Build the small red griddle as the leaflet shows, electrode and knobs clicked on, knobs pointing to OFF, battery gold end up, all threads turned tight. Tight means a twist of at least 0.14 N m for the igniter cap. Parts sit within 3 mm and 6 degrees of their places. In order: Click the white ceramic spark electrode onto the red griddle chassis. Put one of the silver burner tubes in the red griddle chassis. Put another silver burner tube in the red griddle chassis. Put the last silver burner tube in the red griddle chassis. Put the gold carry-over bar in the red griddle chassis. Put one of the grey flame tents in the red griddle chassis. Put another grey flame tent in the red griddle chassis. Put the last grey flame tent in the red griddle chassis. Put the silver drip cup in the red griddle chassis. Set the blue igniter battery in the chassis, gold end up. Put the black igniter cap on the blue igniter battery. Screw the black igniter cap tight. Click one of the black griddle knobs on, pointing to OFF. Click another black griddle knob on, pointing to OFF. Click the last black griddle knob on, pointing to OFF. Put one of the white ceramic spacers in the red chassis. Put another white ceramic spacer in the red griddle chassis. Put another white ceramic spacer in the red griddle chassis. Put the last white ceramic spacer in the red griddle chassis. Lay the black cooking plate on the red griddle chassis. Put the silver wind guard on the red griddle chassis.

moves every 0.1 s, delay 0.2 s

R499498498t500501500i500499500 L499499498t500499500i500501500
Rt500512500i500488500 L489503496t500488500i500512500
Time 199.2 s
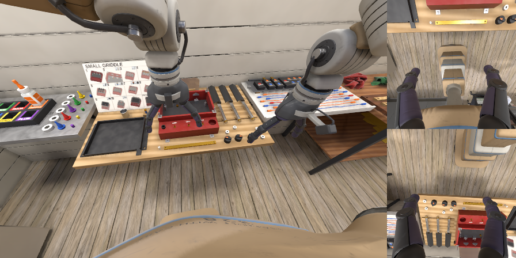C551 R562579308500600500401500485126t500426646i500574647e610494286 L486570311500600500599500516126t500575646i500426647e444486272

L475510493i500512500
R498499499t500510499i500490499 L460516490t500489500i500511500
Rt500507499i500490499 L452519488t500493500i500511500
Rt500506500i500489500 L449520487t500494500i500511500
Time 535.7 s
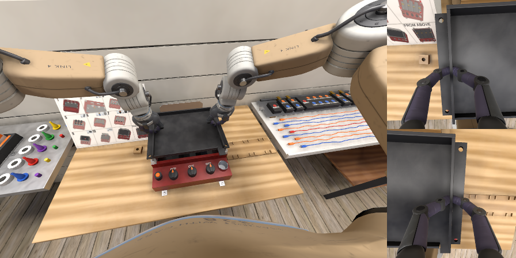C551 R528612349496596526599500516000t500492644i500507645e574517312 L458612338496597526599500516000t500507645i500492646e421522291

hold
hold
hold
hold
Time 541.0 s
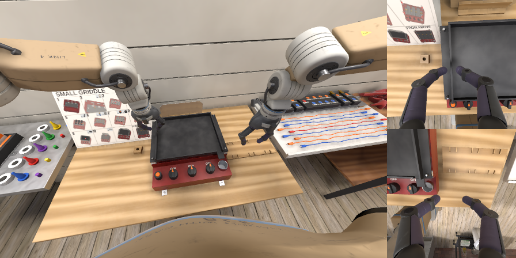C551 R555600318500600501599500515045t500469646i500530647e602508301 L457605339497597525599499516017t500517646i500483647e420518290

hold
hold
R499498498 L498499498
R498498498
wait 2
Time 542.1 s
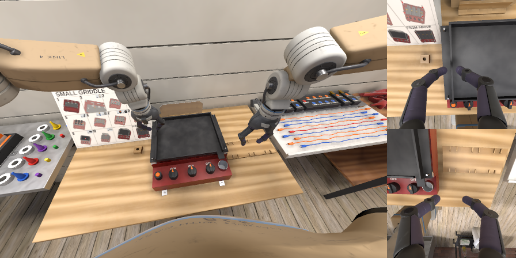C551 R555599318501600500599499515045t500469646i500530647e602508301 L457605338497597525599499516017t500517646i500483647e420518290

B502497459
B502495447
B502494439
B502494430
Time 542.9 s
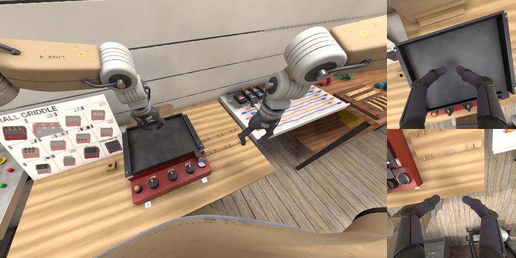C551 R555599317500600500599500515045t500469646i500530647e601508301 L457605338497597525599499516017t500517646i500483647e420518290

B503493418
B503493422
B502493426
B502494434
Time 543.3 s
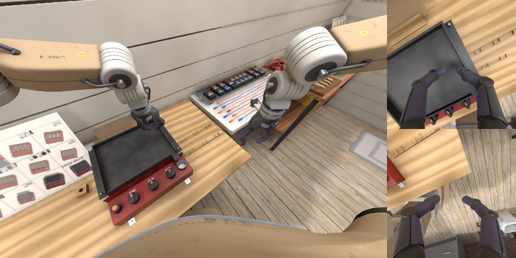C551 R555599317500600500599500515045t500469646i500530647e601508301 L457605338497597525599499516017t500517646i500483647e420518290

B502495441
B502496453
B501497463
B501498475
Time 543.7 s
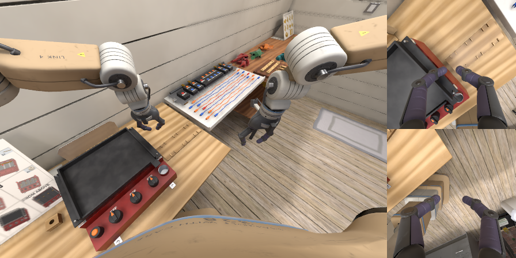C551 R555599317500600500599500515045t500469646i500530647e601508301 L457605338497597525599499516017t500517646i500483647e419518290

B500499487
hold
hold
hold
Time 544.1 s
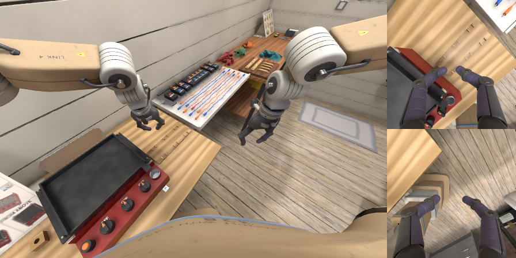C551 R555599317500600500599500515045t500469646i500530647e601508301 L457605338497597525599499516017t500517646i500483647e419518290

hold
hold
L486491497500491497500
L471485496499481495500
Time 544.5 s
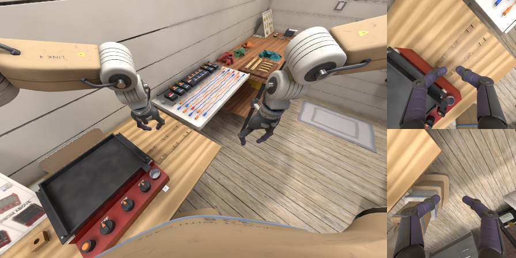C551 R555600318500600500599500515045t500469646i500530647e601508301 L457605338497597525599499516017t500517646i500483647e420518290

L455487494498471492500e466494490
L447494493497465490500e461497487
L443498493497462489500e458501484
L442499493497461489500
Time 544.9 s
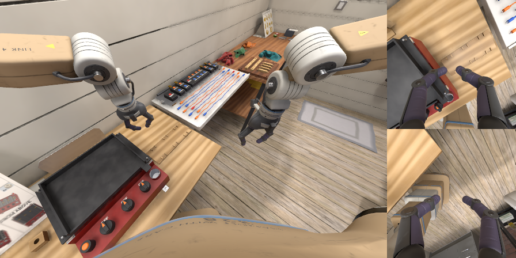C551 R555599318500600500599500515045t500469646i500530647e601508301 L439601336499598521583489555017t500517646i500483647e407516286

L442499493497461490500
L443499493497461490500
L442499493497461490500
L442499492497462490500
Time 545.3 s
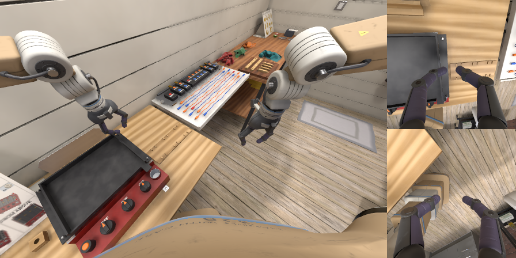C551 R555599318500600500599500515045t500469646i500530647e602508301 L419601334503598518545483587017t500517646i500483647e390519278

L443499492497462490500
L444499493497461490500e480505481
L444499493497461490500e485502484
L443498493498461490500e488503487
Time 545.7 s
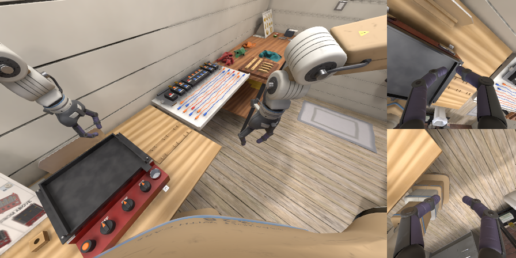C551 R555599318501600500599499515045t500469646i500530647e602508301 L396601332508598516491484598017t500517646i500483647e379522269

L443498493498461490500
L445500492497462490500
L452507493497465491500
L463515495498471493500
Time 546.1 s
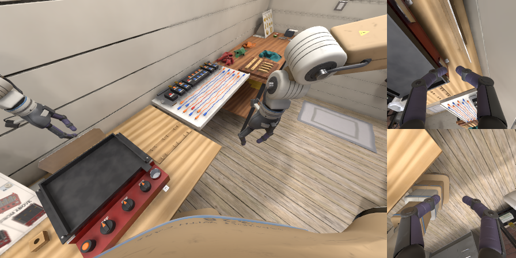C551 R555599318501600500599499515045t500469646i500530647e602508301 L372601329514597519439494579017t500517646i500483647e374524264

L476524496499482496500
L488527497500493499500
L497519498
hold
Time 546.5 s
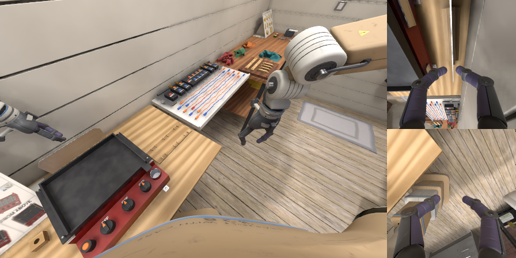C551 R555599318501600500599499515045t500469646i500530647e602508301 L361612328516597520419501559017t500517646i500483647e375531265

hold
hold
hold
hold
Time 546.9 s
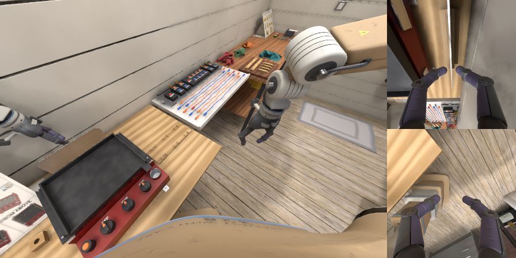C551 R555599318501600500599499515045t500469646i500530647e602508301 L361612328515597521419500559017t500517646i500483647e374532265

hold
hold
L504498499
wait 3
L501505498
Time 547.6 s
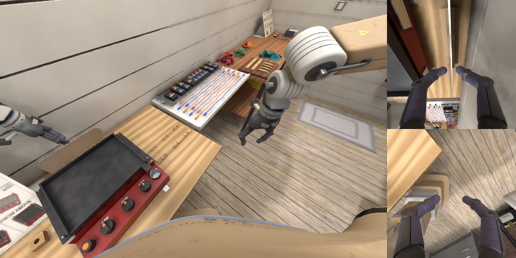C551 R555599318501600500599499515045t500469646i500530647e602508301 L361612328515597521419500559017t500517646i500483647e374532265

L501512498
L502515498
L502514498
L501514498500501500500
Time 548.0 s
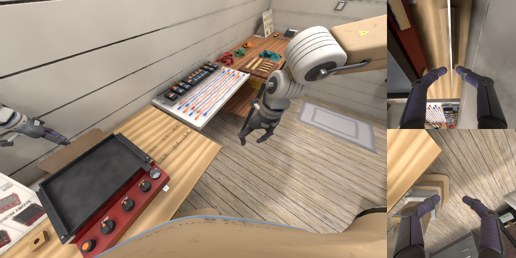C551 R555599318501600500599499515045t500469646i500530647e602508301 L361616328515597521419500559017t500517646i500483647e375534266

L501513498
L501508498
hold
hold
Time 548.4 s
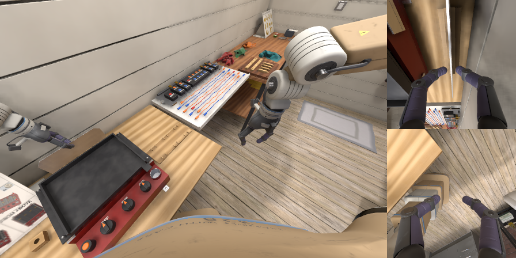C551 R555599318501600500599499515045t500469646i500530647e602508301 L361622328515597520420500560017t500517646i500483647e375537267

hold
L502498499t500494500i500505500
hold
Lt500494500i500505500
Lt500494500i500505500
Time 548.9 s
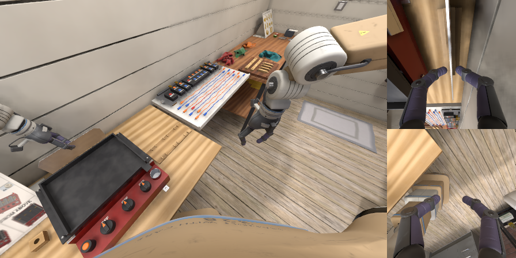C551 R555599318501600500599499515045t500469646i500530647e602508301 L361622328515597521420500560012t500514646i500485647e375537267

Lt500494500i500505500
Lt500495500i500505500
Lt500499499i500502499
Lt500485491i500523487
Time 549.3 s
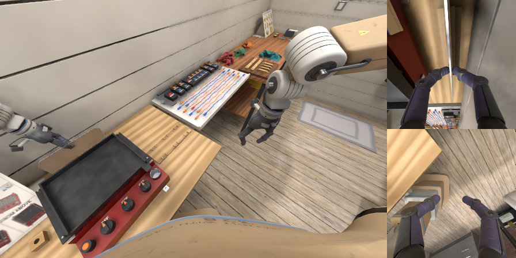C551 R555599318501600500599499515045t500469646i500530647e602508301 L361622328515597520420500560001t500507647i500490647e375537267

Lt500471480i500541470
Lt500463471i500549455
L502497498
L502488498t500465473
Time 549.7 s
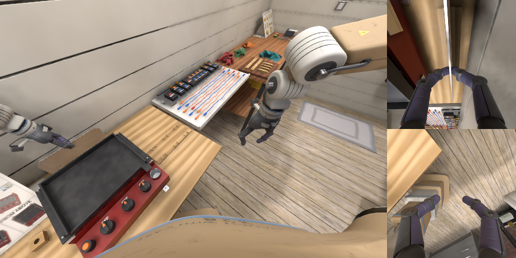C551 R555599318501600500599499515045t500469646i500530647e602508301 L361623328515597520420500560000t500505645i500492646e376538267

L502472498
L506460496
L513453491
L522457484500500499500
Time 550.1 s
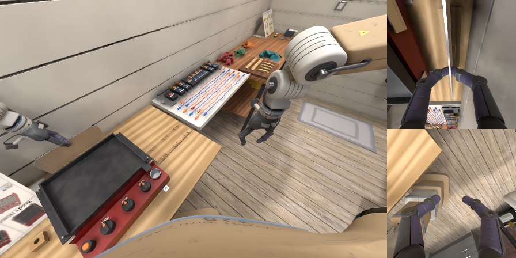C551 R555599317501600500599499515045t500469646i500530647e602508301 L362612328515597521420500560000t500504645i500492646e374533265

L531463478e486479474
L537471474499500499500e487480472
L540475473e491483477
L533487478
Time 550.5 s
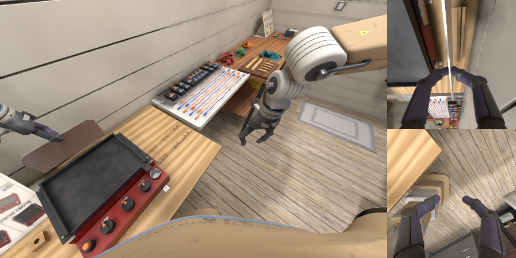C551 R555599318501600500599499515045t500469646i500530647e602508301 L372600321516597521420500559000t500504645i500492646e367524253

L521506486499500499500
L511516493
L504510497
hold
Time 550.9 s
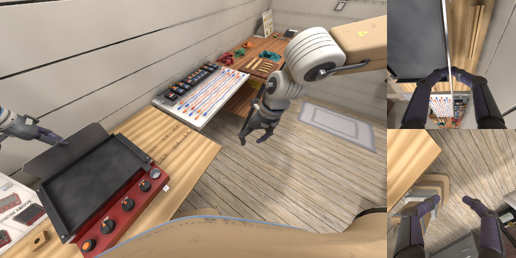C551 R555599318501600500599499515045t500469646i500530647e602508302 L381601315516597520420501559000t500504645i500492646e365524248

hold
hold
hold
hold
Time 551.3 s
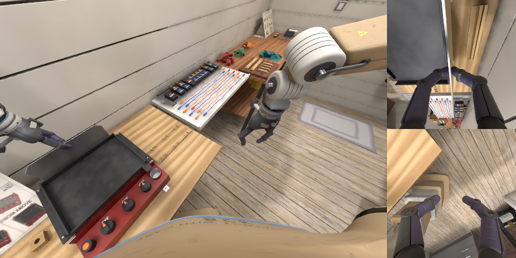C551 R555599318501600500599499515045t500469646i500530647e602508302 L381601315516597520420501559000t500504645i500492646e365525248

hold
hold
hold
L503498498499501499500
L505499497499501497500
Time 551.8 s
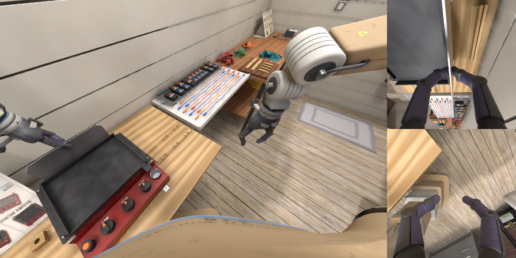C551 R555599318501600500599499515045t500469646i500530647e602508302 L381601315517597520420502559000t500504645i500492646e365525248

L506499497498501497500
L505499497498501498500
L504501497
L503503498
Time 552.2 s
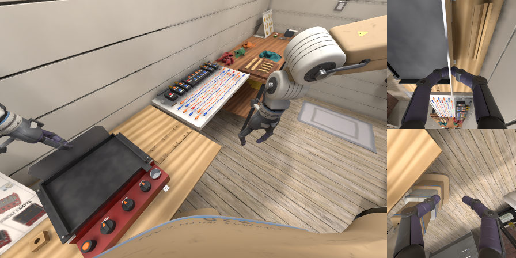C551 R555599318501600500599499515045t500469646i500530647e602508302 L383602314520596517421506561000t500504645i500492646e365525249

L502503498
L501503499
L501503499
L501503499
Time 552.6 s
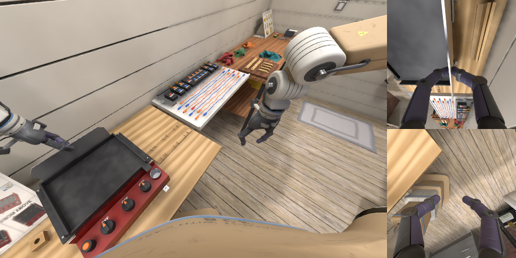C551 R555599318501600500599499515045t500469646i500530647e602508302 L383604314520596517421506561000t500504645i500492646e365526249

L501503499
L500504499
L501504499
L501503499
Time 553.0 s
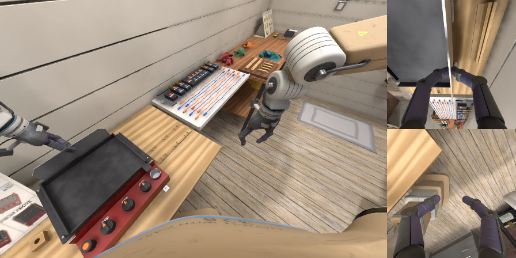C551 R555599318501600500599499515045t500469646i500530647e602508301 L383607314520596517421506561000t500504645i500492646e365527249

L501503499
L501503499
L501503499
L501503499
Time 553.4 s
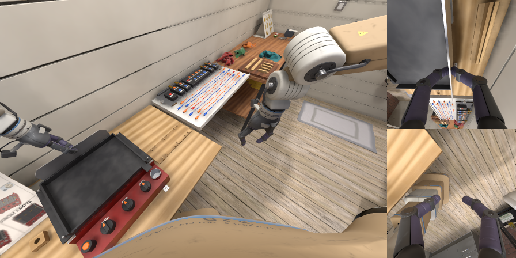C551 R555599318501600500599499515045t500469646i500530647e602508301 L383609314520596517421506561000t500504645i500492646e365528250

L501503499t500466474i500548455
L501503499
L501497499
L501497498
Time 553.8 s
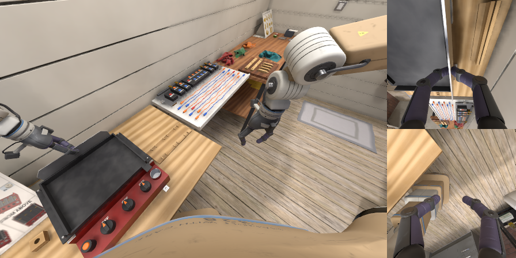C551 R555599318501600500599499515045t500469646i500530647e602508302 L383610315520596517421506561000t500504645i500492645e365529250

hold
hold
hold
hold
